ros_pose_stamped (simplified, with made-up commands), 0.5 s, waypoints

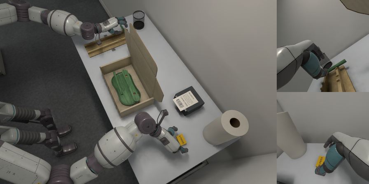R 843 -569 71, 64 -3 -77, -5 -100 0, 64, tips 22 1 153, 22 116 154, 8 55 93. L 869 270 91, 66 15 -74, -74 -3 -67, 45, tips 21 -25 153, 29 -91 154, 6 -91 155. Base. Camera 574 -627 992, 19 39 -90, 90 -43 0
right_pose: {position: {x: 0.8434, y: -0.5685, z: 0.0714}, orientation: {x: 0.940, y: -0.023, z: 0.340, w: 0.010}}
right_gripper: {position: 0.0641}
right_thumb: {thumb_x: 0.0219, thumb_y: 0.0005, thumb_z: 0.1528}
right_index: {index_x: 0.0217, index_y: 0.1155, index_z: 0.1543}
right_middle: {middle_x: 0.0085, middle_y: 0.0545, middle_z: 0.0926}
left_pose: {position: {x: 0.8691, y: 0.2697, z: 0.0907}, orientation: {x: -0.685, y: 0.631, z: -0.207, w: 0.298}}
left_gripper: {position: 0.0452}
left_thumb: {thumb_x: 0.0212, thumb_y: -0.0251, thumb_z: 0.1528}
left_index: {index_x: 0.0294, index_y: -0.0905, index_z: 0.1543}
left_middle: {middle_x: 0.0061, middle_y: -0.0910, middle_z: 0.1546}
base: {forward: 0.0000, left: 0.0000, turn_left: 0.000}

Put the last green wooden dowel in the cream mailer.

right_pose: {position: {x: 0.8435, y: -0.5685, z: 0.0712}, orientation: {x: 0.940, y: -0.023, z: 0.339, w: 0.010}}
right_gripper: {position: 0.0642}
right_thumb: {thumb_x: 0.0218, thumb_y: 0.0012, thumb_z: 0.1536}
right_middle: {middle_x: 0.0085, middle_y: 0.0545, middle_z: 0.0925}
left_pose: {position: {x: 0.8877, y: 0.2733, z: 0.0464}, orientation: {x: -0.688, y: 0.628, z: -0.206, w: 0.299}}
left_gripper: {position: 0.0306}
left_thumb: {thumb_x: 0.0214, thumb_y: -0.0322, thumb_z: 0.1528}
left_index: {index_x: 0.0294, index_y: -0.0820, index_z: 0.1543}
left_middle: {middle_x: 0.0062, middle_y: -0.0800, middle_z: 0.1546}
